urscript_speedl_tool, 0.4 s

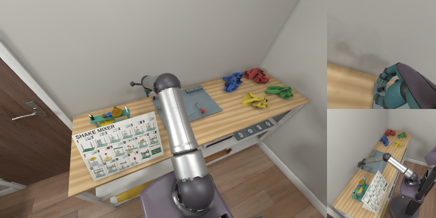R -124 719 783, -2 100 0, -4 0 100, 25, tips 14 27 124, 24 67 125, 6 67 126, -10 40 66, -21 39 60. Base. Camera 833, 0 75 66, 100 0 0

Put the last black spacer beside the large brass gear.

speedl(in_tool([-0.070, 0.067, 0.068, -0.01, -0.01, 0.12]), a=5)
rq_move(189)
set_thumb([0.000, 0.000, 0.000])
set_index([0.000, 0.000, 0.000])
set_middle([0.000, 0.000, 0.000])
set_ring([0.000, 0.000, 0.000])
set_little([0.000, 0.000, 0.000])
set_base([0.000, 0.000, 0.000])
